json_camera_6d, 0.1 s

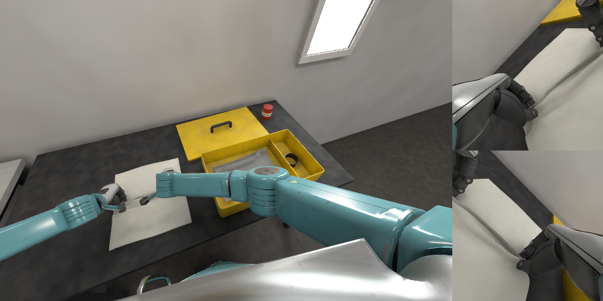R -217 149 678, -1 64 77, -34 -73 60, 3, tips 16 31 124, 21 48 125, 4 50 125. L -403 202 634, 0 63 77, 34 73 -60, 3, tips 16 -33 123, 22 -53 124, 5 -50 123. Base. Head -11 50. Camera 635, 0 -64 -77
{"right": {"position": [-0.217, 0.149, 0.678], "rotation": [-0.939, 0.261, -0.223, -0.343, -0.726, 0.596], "gripper": 0.003, "thumb": [0.016, 0.031, 0.124], "index": [0.021, 0.048, 0.125], "middle": [0.004, 0.050, 0.125]}, "left": {"position": [-0.403, 0.202, 0.634], "rotation": [0.940, -0.263, 0.217, 0.342, 0.727, -0.596], "gripper": 0.003, "thumb": [0.016, -0.033, 0.123], "index": [0.022, -0.053, 0.124], "middle": [0.005, -0.050, 0.123]}, "base": [0.000, 0.000, 0.000], "head": [-0.199, 0.880]}

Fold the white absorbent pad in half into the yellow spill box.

{"right": {"position": [-0.217, 0.149, 0.679], "rotation": [-0.939, 0.261, -0.222, -0.343, -0.727, 0.596], "gripper": 0.000, "thumb": [0.020, 0.068, 0.108], "index": [0.017, 0.025, 0.113], "middle": [0.005, 0.039, 0.119]}, "left": {"position": [-0.404, 0.203, 0.635], "rotation": [0.940, -0.262, 0.219, 0.342, 0.726, -0.596], "gripper": 0.000, "thumb": [0.019, -0.063, 0.110], "index": [0.019, -0.032, 0.114], "middle": [0.005, -0.040, 0.119]}, "base": [0.000, 0.000, 0.000], "head": [-0.199, 0.880]}
